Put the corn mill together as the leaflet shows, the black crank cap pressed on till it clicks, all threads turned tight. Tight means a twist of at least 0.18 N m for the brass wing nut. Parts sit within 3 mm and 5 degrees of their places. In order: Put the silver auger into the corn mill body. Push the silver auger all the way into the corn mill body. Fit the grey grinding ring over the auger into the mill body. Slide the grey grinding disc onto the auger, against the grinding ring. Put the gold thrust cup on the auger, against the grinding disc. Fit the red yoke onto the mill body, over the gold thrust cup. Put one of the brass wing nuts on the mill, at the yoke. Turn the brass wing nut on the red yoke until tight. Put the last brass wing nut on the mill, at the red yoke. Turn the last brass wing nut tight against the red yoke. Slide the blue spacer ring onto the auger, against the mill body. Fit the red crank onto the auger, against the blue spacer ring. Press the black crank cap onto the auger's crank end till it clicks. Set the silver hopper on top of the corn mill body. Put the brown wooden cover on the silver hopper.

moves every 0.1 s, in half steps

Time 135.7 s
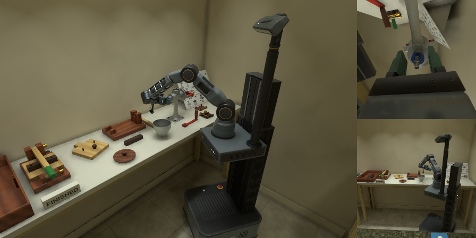C527 R482644608565537566428499570050e518580558

R452502448496500504500
R460508445489498511500
R482518444481498519500
R515528455474498522500
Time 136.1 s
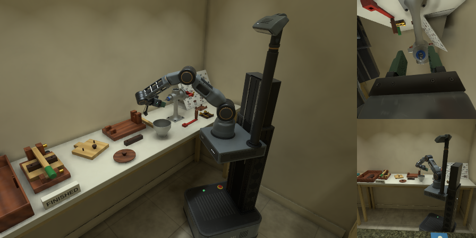C527 R474646596560548563428500569050e517581553

R548538470472498524500
R574542482474498524500
R585544490476498522500
R590546499476498520500
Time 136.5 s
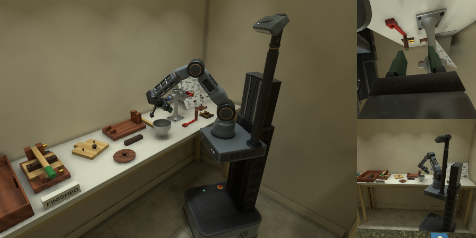C527 R488655591549569553426500568050e529569552

R592546505477498518500
R590548507477498518500
R586552507476498520500
R572550505478498520500
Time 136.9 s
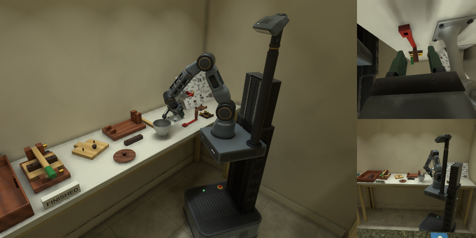C527 R508666593536584540425500566050e543561554

R550544504479498518500
R528534502483498515500
R512522501489500509500
R504510500494500506500
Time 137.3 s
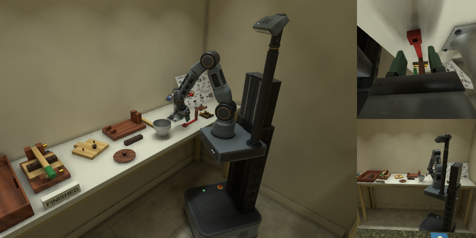C527 R516674593525592529425500566050e547560557

R500504500
hold
hold
hold
hold
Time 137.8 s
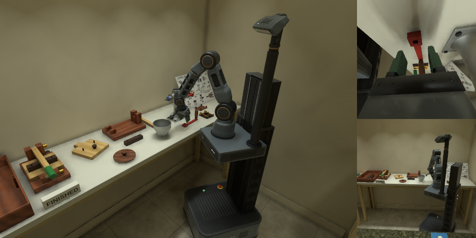C527 R516675593524593528424500565050e548560557

R500518500
R500536500
R500544500
R502540500
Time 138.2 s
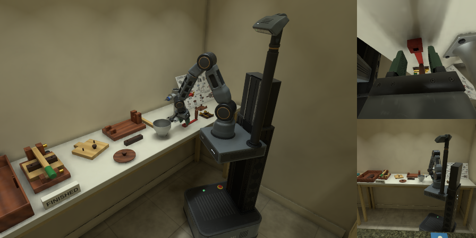C527 R516681593524593528424500565050e542562560

R500532500
R500522500
hold
R500502500
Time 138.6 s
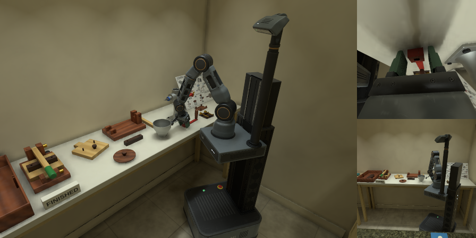C527 R516686593524593528424500565050e539565562

hold
hold
R500502500500500498460
R500502500500500498460
R500502500500500500460
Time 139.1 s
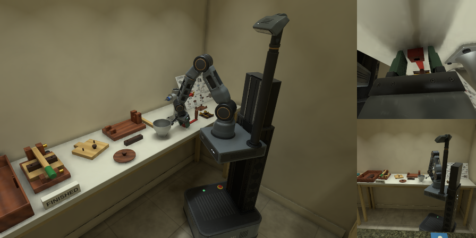C527 R516686593525593529425500566050e538565562

hold
hold
R502502500500500500460
hold
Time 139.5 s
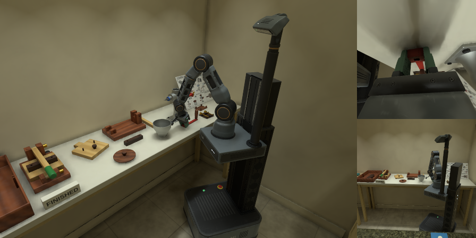C527 R516686593524593529425500566032e539565562

hold
R502494500502502500500
R500480500504506500500
R500468502508514501500
R498466502514524501500
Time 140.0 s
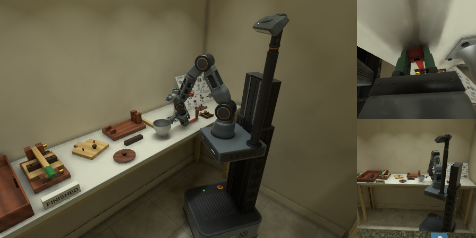C527 R516683593525592529428497570032e541563560

R496468502516530501500
R492468501518530503500
R490468503518530503500
R490468505518530503500
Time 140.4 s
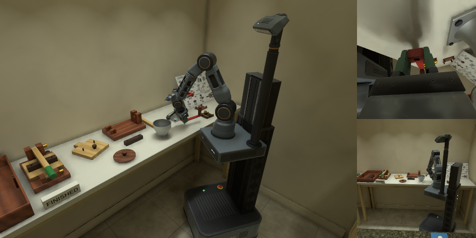C527 R515676594530589534447486584032e543561557

R488468505520528504500
R486466503520528506500
R486464503520528506500
R484464505520528506500
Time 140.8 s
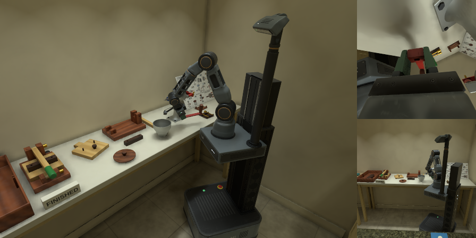C527 R512668595535585539469471590032e544561555

R482464505520528506500
R480464502519528507500
R480464502519528507500
R480464504521526508500
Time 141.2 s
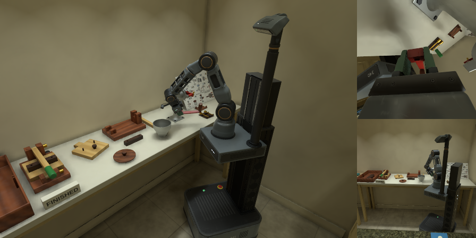C527 R507660595539581544492456589032e545560554

R478466504521526508500
R478466502521526508500
R478466502521526510500
R478466504521526510500
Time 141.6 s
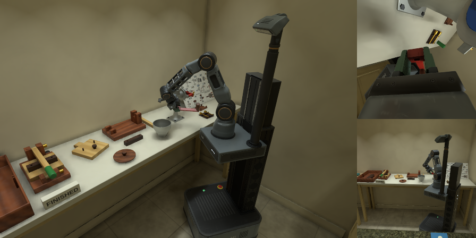C527 R502653596542577548514442580032e543561553

R476466504521524510500
R476468502521524510500
R476468502521524510500
R476468502523524510500
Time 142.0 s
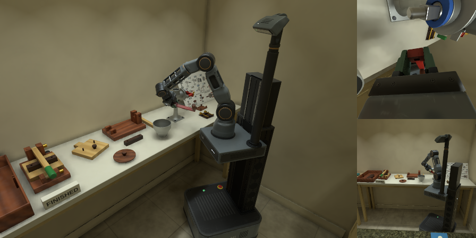C527 R497645597546572552534432565032e541562552

R476470502523524512500
R476472502523522512500
R476472502523522512500
R476472500521522512500
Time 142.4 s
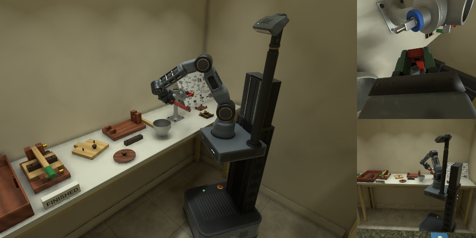C527 R491639597549567556551426543032e538563552

R476474500521522512500
R478476500523522512500
R478476500523522514500
R478476500523522514500
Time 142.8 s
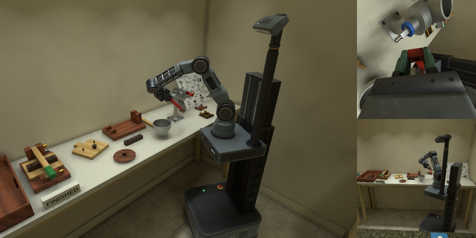C527 R486633597552562559565427520032e534565552

R478480500523520514500
R478482500525520514500
R480482500525520514500
R480482498523520514500
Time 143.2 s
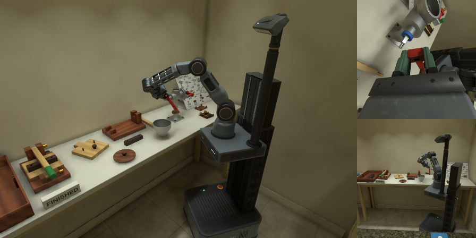C527 R481629598555556562575434494032e530568552

R480484498523518514500
R480486498525518516500
R482486499525518516500
R482486499523518514500
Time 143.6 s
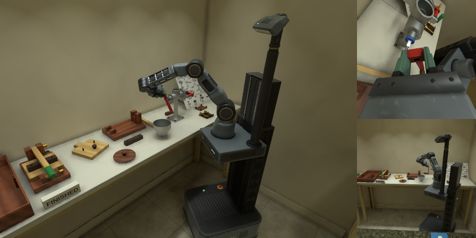C527 R477626597557551564580447471032e526571552

R482490499523518516500
R482492499525518516500
R484492497525518516500
R486492497525516516500
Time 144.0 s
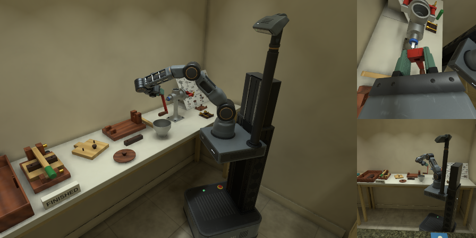C527 R473624597560546565580465451032e522575552

R486494497525516516500
R486496497525516518500
R488498499525516518500
R490496497525516516500
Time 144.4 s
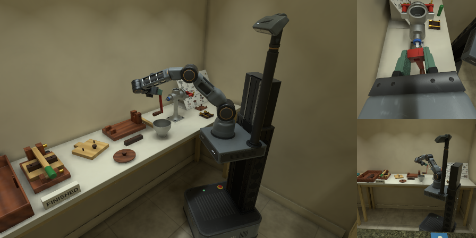C527 R470623596563541566576487436032e518579552

R484504495521512514500
R475516490513508509500
R481540493506504502500
R500570496
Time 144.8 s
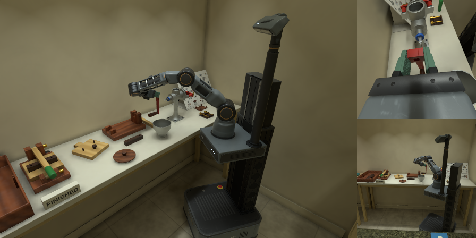C527 R466628595565538566571500430032e513584551

R522576506502500500500
R537556519
R536530525
R525512520498500500500
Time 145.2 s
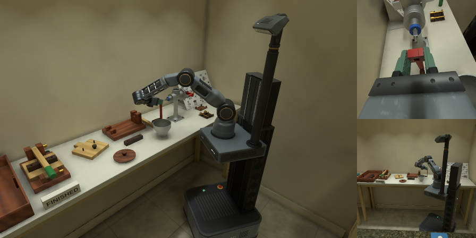C527 R472641598565538566572501430032e514584553

R511502511
hold
R502498500
hold
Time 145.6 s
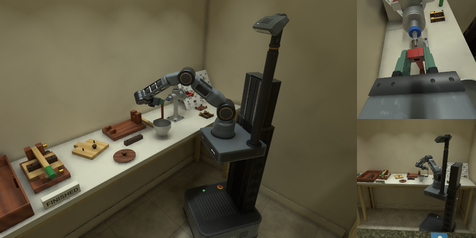C527 R474641600565538566572500430032e515583554

hold
hold
R504496504506500506500
R509496509509500511500
R513496511
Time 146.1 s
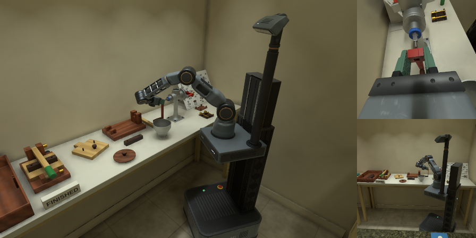C527 R475641601563538568571506430032e516582554

R511498511502500502500
R509498511
R509498511
R511498511
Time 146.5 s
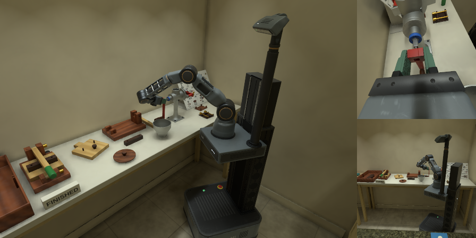C527 R477641603563538568571507430032e518580555

R513500513
R513500513
R513498513
R515498513
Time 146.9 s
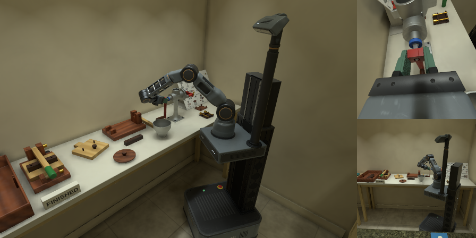C527 R480640606563538568571507430032e519579556

R513500515
R511500511
R507500509
R506500506
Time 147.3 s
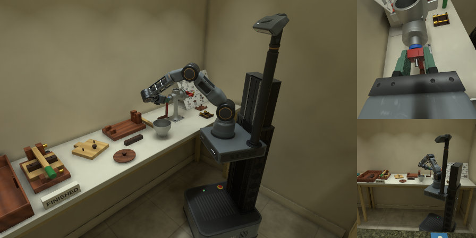C527 R482640609563538568571507430032e521577557

R502500502
hold
hold
R500500500500500500510
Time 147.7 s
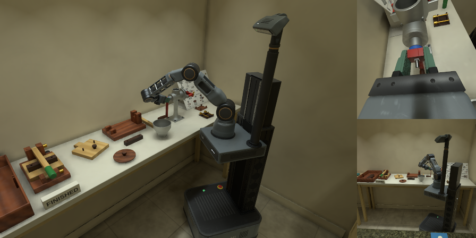C527 R482640609563538568571507430032e521577557

hold
hold
hold
hold
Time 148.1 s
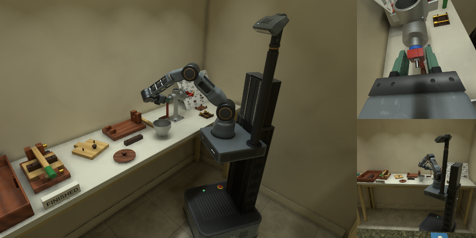C527 R482641609563538568571507430042e521577557

hold
R493500491
R480500478
R463502465498500504500
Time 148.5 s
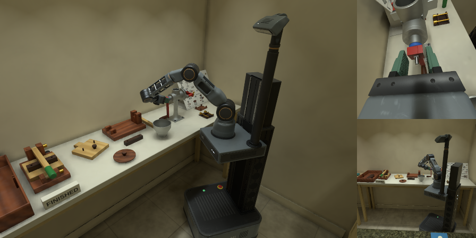C527 R480640607563538568571507430042e520578556

R449504458495502510500
R434504469491506517500
R420508494486508523500
R422510524484508527500
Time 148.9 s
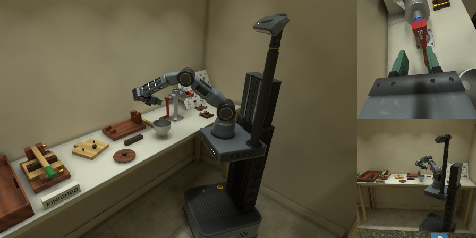C527 R466642601560550563568511427042e513586555

R430512547484508529500
R447514562484508529500
R468514572484508531500
R493514572484506531500
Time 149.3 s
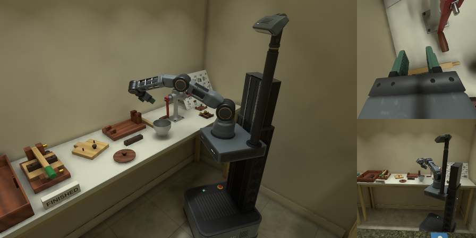C527 R454644613550570551560515421042e509596563

R515514565484506531500
R534514557484508531500
R547512548482508531500
R545510538484508527500
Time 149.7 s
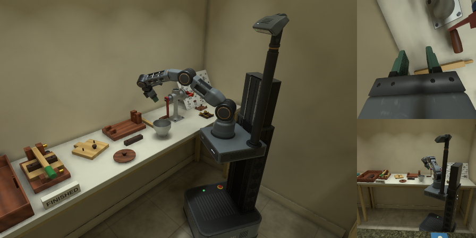C527 R460648626534585539551518416042e518587571

R534508527486508523500
R519506519489506519500
R507504515493502514500
R501502508495502508500
